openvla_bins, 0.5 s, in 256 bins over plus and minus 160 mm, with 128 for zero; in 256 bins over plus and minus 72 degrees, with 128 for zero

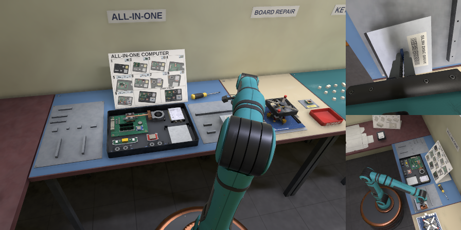R 325 27 1129, -3 76 65, -21 -64 74, 5. Camera 786, 3 -76 -65

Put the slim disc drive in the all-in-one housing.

116 104 104 128 128 128 0
